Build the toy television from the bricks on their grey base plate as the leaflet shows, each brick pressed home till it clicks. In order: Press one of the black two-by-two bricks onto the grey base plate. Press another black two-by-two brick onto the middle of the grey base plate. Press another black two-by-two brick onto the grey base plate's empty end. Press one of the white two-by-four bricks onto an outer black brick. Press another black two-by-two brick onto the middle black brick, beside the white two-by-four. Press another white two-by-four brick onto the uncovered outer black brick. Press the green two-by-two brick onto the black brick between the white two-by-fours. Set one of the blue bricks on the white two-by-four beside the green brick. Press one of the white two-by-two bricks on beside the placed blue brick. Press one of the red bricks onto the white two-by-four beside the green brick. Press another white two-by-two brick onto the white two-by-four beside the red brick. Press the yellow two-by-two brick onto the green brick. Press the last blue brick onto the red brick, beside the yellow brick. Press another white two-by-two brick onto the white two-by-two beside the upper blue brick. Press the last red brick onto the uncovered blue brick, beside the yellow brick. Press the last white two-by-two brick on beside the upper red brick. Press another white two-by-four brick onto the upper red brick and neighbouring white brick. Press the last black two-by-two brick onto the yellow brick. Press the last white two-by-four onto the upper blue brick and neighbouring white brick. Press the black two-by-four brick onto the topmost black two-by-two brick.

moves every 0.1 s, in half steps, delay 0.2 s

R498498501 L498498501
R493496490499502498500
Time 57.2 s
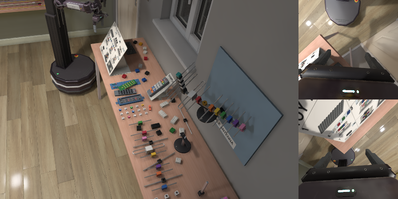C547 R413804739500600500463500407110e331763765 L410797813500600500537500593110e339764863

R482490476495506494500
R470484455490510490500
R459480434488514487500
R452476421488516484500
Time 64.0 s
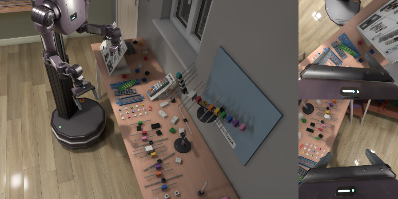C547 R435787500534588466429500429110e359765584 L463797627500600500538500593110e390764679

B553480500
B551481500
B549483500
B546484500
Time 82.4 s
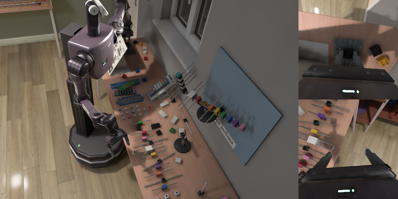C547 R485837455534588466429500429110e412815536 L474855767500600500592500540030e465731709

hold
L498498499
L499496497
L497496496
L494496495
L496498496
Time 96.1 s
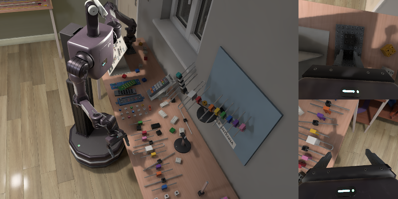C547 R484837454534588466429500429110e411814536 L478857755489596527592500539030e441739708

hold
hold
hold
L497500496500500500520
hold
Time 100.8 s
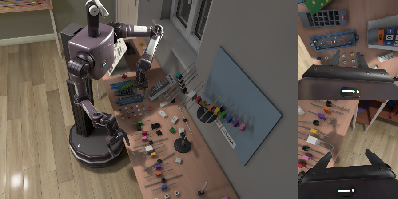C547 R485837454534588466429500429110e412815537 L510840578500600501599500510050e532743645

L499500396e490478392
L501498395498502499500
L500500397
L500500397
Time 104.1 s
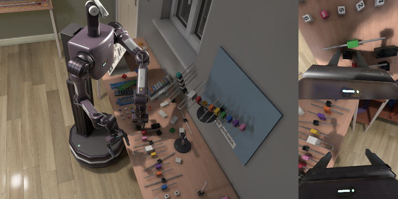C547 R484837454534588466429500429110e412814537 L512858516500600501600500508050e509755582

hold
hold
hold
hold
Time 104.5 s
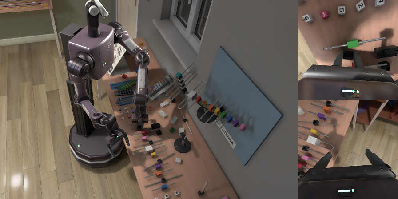C547 R484837454534588466429500429110e412814537 L512858516500600501600500508031e509755582

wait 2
L498478504
L499454506
L500430518
L499420538e543448539
L499438569500498500500e553454563
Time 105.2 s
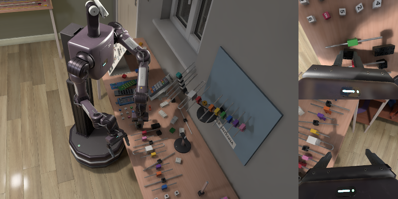C547 R484837454534588466429500429110e412814537 L512853516500600500600500508030e511753583

L498464593499494502500e557466578
L496484606e550466583
L495496612502496501500e540478585
L495500612502494501500e536494590
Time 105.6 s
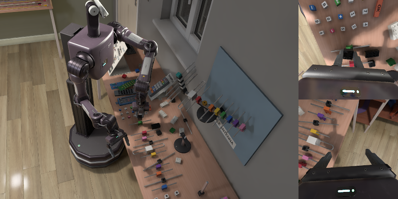C547 R484837454534588466429500429110e412814537 L512840530500600500600500510030e522743597

L496500610e529492593
L496498610502496501500
L496498610502496501500
L496500610502496501500
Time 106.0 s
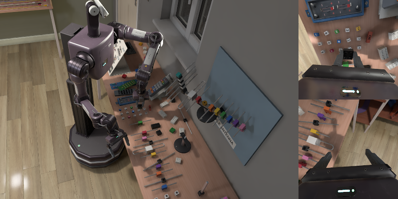C547 R484837454534588466429500429110e412814537 L511840554500600500599500513030e531739618

L497500608502496501500
L497498608500494500500
L497498608
L497500608502496501500
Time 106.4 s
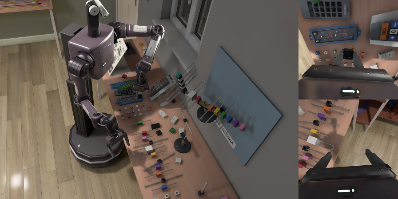C547 R485837454534588466429500429110e412814537 L510840578499600501599501517030e532738640

L496500610502494501500
L496498610
L497498608502496501500
L497498608502494501500
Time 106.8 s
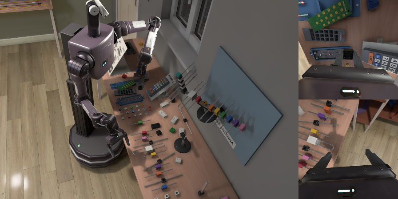C547 R485837454534588466429500429110e412814537 L510839603499600501598501520030e525738667

L497500608
L496500606500496500500
L495498607500494500500
L494498609502494501500
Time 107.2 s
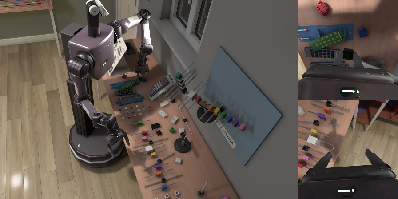C547 R485837455534588466429500429110e412814537 L510839627498600501597502523030e505740693

L495498607502496501500e376504543
L493500606502496501500e385494527
L490500609503494499500e391486517
L484500606e405474506
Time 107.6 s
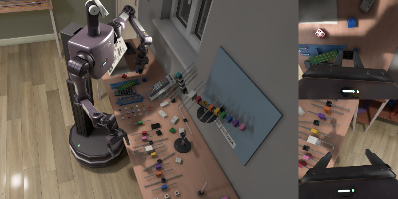C547 R484837455534588466429500429110e412814536 L509839651497600500596502527030e474743708

L481500605500496500500
L476502605501496498500
L470502604501496498500
L467502602501496498500e433488486
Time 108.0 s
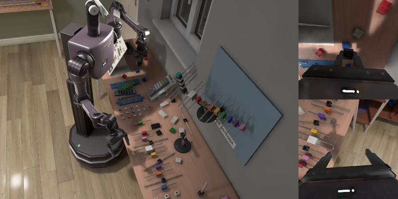C547 R485837455534588466429500429110e412814536 L506840675497600500595503530030e452738709

L466504599501496498500
L463504600501496498500
L463502600501496498500
L463504600500496500500e475494492
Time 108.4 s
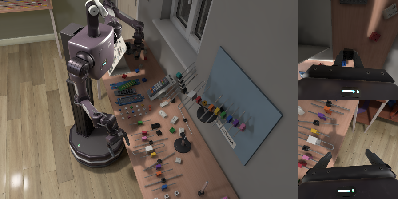C547 R485837455534588466429500429110e412815536 L499841698498600501594501533030e437735707

L463504600500496500500
L466502599501496498500
L466504599501496498500
L464510594501496498500
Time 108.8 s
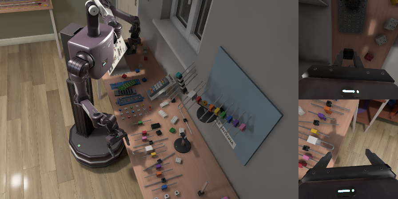C547 R485837455534588466429500429110e412815536 L491842721499600500593501536030e432733705

L470516581501496498500e519514507
L481526551e514522507
L493530519
L498518504
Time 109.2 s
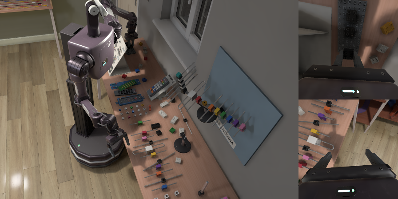C547 R485837455534588466429500429110e413815536 L484844742500600500592500539030e434733706

L498504499
hold
hold
hold
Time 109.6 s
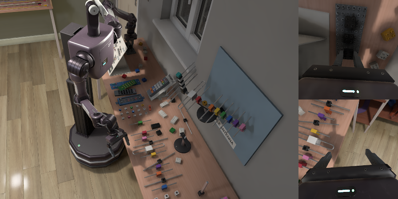C547 R485837455534588466429500429110e412814536 L483849745500600500592500539030e436736707

hold
L500498496
L499498493
hold
hold
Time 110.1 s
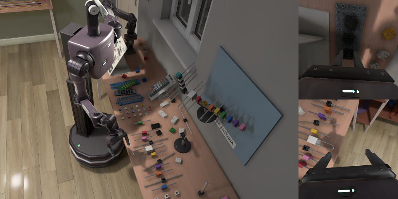C547 R485837455534588466429500429110e412814536 L484849744500600500592500539030e436736707

hold
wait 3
L497512501
L495526502
L496528500
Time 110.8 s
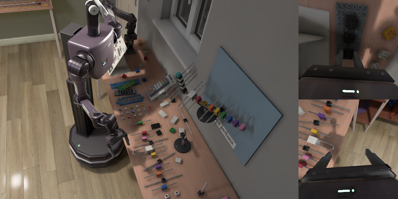C547 R485837455534588466429500429110e412814536 L483849744500600500592500539030e436736706

L497522501
L498514499
L498508499
L498502499
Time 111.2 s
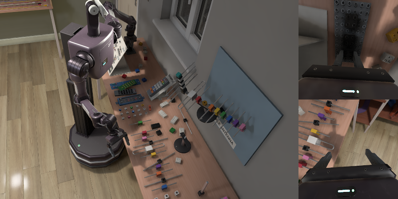C547 R485837455534588466429500429110e412814536 L483855745500600500592500539030e438739707

hold
hold
L498508499
L498516499
L498520499
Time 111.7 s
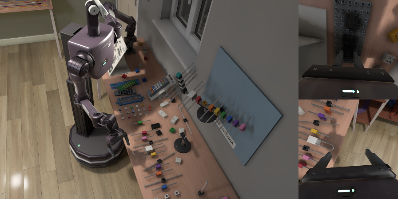C547 R485837455534588466429500429110e412814536 L483856745500600500592500539030e438739707

L498524499
hold
hold
L498512499
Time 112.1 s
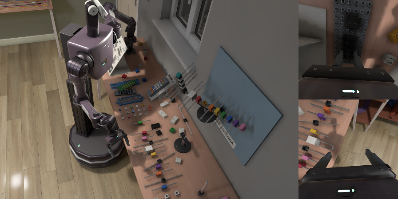C547 R484837454534588466429501429110e412814536 L483857745500600501592499539030e439740708

L498502499
L498500499
hold
hold
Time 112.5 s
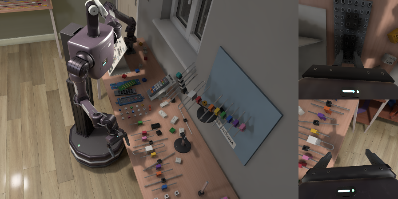C547 R485837455534588466429500429110e412815536 L483857745500600501592500539030e439739707

L497500496500500500520
hold
L498500499
hold
hold
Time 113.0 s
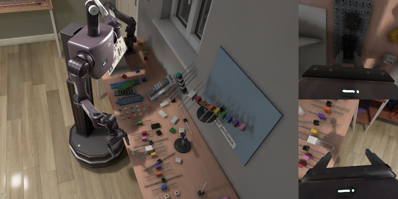C547 R485837455534588466429500429110e412814536 L483857744500600501592499539030e438739707

hold
hold
hold
L498478499
L498456495
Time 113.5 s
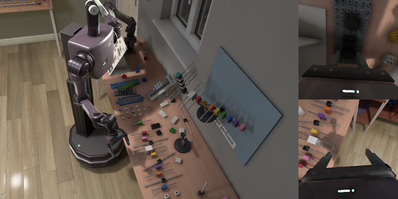C547 R485837455534588466429500429110e412814536 L483857745500600501592500539050e439739707

L504444475e473476491
L513440453
L520456425499500502500
L524478407
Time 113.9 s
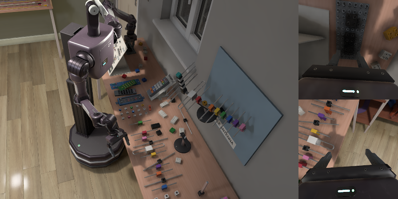C547 R485837455534588466429500429110e412815536 L484849742500600501592500539050e435735706

L530488401
L528488400500500500500e496506498
L528488400e502512501
L528488400500500500500e511510505
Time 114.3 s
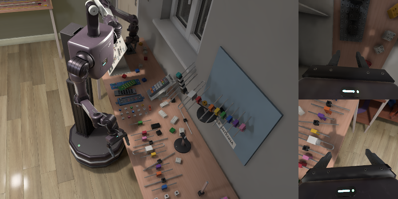C547 R485837455534588466429500429110e412815536 L489843723499600501592500539050e431732704

L529488398e522510509
L528488400e537512512
L528488400499500502500e546514514
L530488401e557516515
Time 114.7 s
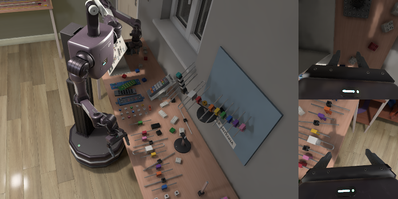C547 R485837455534588466429500429110e412814536 L496840701499600501592500539050e433734705

L528488400500500500500e571518515
L528488400
L527488402500498500500e604500507
L525488401
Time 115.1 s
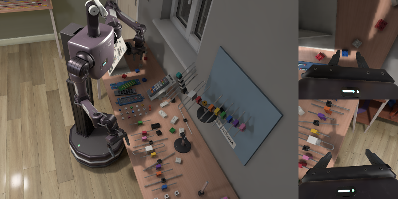C547 R485837455534588466429500429110e412815536 L503838679498600502592501539050e445737709

L523490397499500502500
L523488397
L518490397498496499500
L516490396496492498500
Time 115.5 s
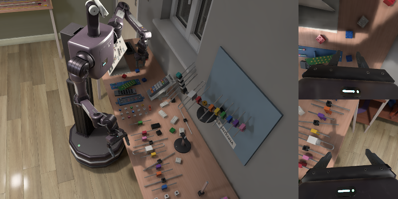C547 R485837455534588466429500429110e412814536 L510835656498600502592501540050e469739709

L513490394496492498500
L511492394496492496500e608506438
L510494395496492496500
L510492395495490497500
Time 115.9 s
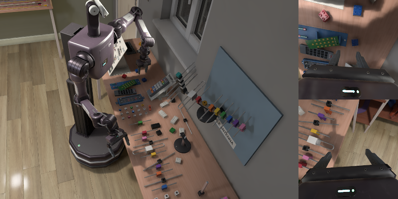C547 R485837455534588466429500429110e412814536 L514833633499600500590501543050e495742700

L512494396496490498500
L518494397496492498500e577492405
L524496398495494497500e566472401
L530496401497496496500e553478399
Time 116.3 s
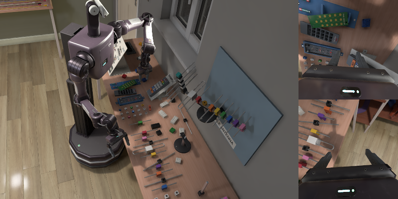C547 R485837454534588466429500429110e412814536 L517832610501600497587500550050e516743682

L538498403498496495500e543494401
L541502406500496496500e535502404
L546502409500496496500e524502407
L549504411498496495500e517502412
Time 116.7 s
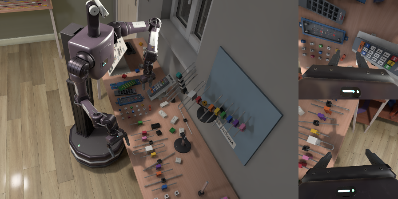C547 R485837454534588466429500429110e412815537 L524832587504600496585499553050e528739659

L556514416499496497500
L561522423502494501500
L566534435503492504500
L568542445503492508500
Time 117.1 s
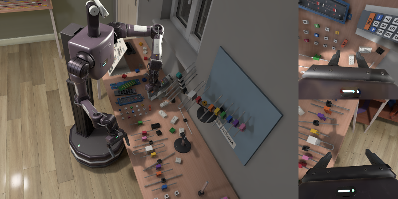C547 R485837454534588466429500429110e412815537 L536834567506600496583497556050e532740639

L563550455503494508500
L551554465502494505500
L530550481
L513538497
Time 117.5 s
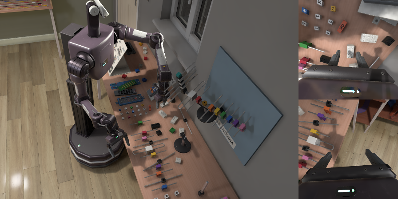C547 R485837454534588466429500429110e412815537 L551843554501600499580500560050e531746620

L503520504
hold
hold
hold
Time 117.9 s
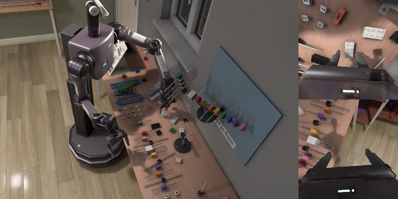C547 R484837454534588466429500429110e412815537 L555852551500600500579500562050e528752613

hold
hold
L499498506
hold
hold
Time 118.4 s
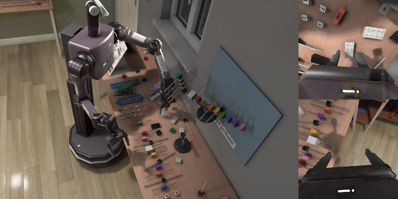C547 R485837454534588466429500429110e412815537 L555852551500600500579500562050e528752613

hold
L500512504500498500500
L503528508500494500500
L501532507e493514487
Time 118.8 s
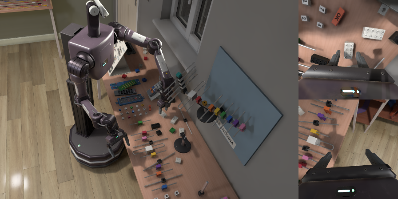C547 R485837454534588466429500429110e412815537 L555852551500600500579500562050e529752614

L498528504
L499514502
hold
hold
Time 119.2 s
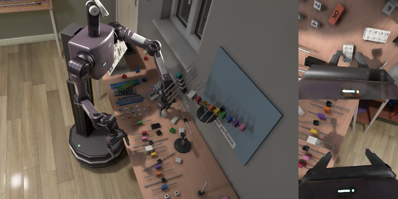C547 R485837454534588466429500429110e412814537 L556858552500600500577500564050e527755612

L498498504500500500470
hold
hold
hold
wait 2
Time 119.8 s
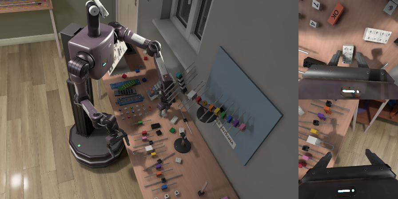C547 R485837454534588466429500429110e412814537 L555859552500600500577500564050e527755612

hold
hold
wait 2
L499480502
L496456503
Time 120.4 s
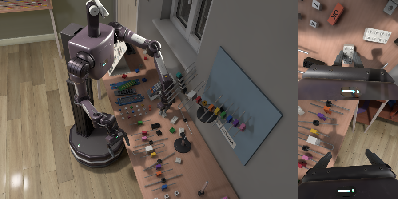C547 R485837454534588466429500429110e412814537 L555859552500600500577500564030e527755612

L490432511
L478418521499504502500
L460422540498512504500
L443438556496518504500e518450576
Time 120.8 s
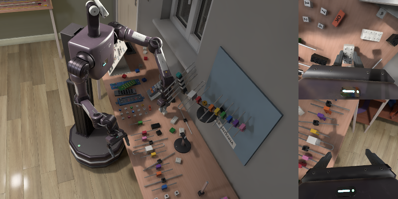C547 R485837454534588466429500429110e412814537 L554848553500600500577500563030e529750616

L435450566495520506500e510446583
L431458570496520507500e502464584
L433466576495520506500e493478589
L436472582495518506500
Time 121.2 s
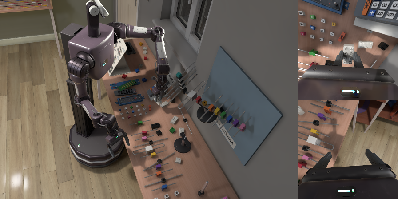C547 R485837454534588466429500429110e412815537 L542834566497600497585504552030e532739633

L444480588498512504500
L452488595
L459496598
L466502599
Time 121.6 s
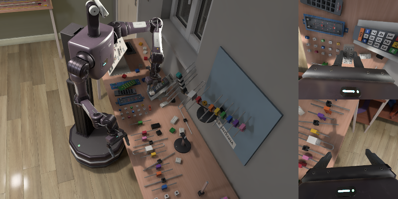C547 R485837454534588466429500429110e412814537 L529829584494600494590508543030e530735655

L469506601503502499500
L471506602
L471506602
L469506601501500498500
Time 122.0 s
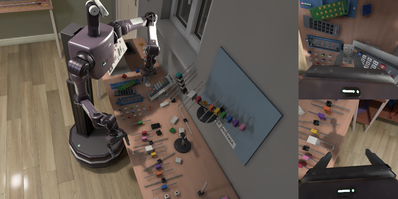C547 R485837454534588466429500429110e412814537 L522829606494600495591507542030e520737676

L470506599
L470506599503500499500
L470504599
L470504599501500498500
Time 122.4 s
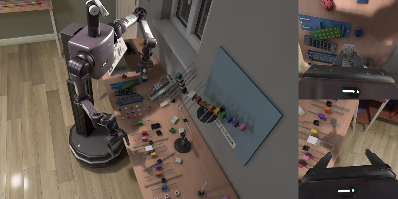C547 R485837455534588466429500429110e412815537 L515831629495600495591506542030e500740696

L470506599501502498500
L470506599e385486525
Re497500496 L470506599503500499500e398460511
L472506600504500497500e407450502
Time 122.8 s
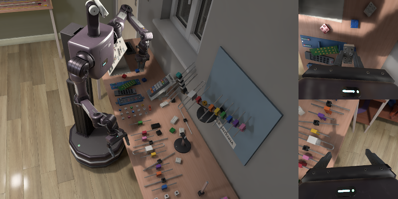C547 R485837455534588466429500429110e412815536 L509832651496600496591505541030e472743708

Re502502501 L472504600e411464495
L472504600e418474490
L470506599501502498500e424482486
L470506599e443482485
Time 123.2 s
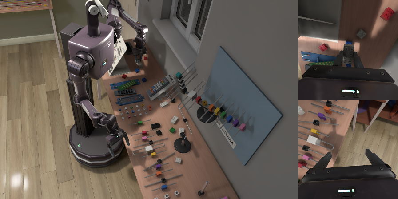C547 R485837455534588466429500429110e412814536 L503834674497600497591504541030e450734709

L470506599503500499500e454484486
L471504597e462486487
L470504599503502499500e470488489
L470504599
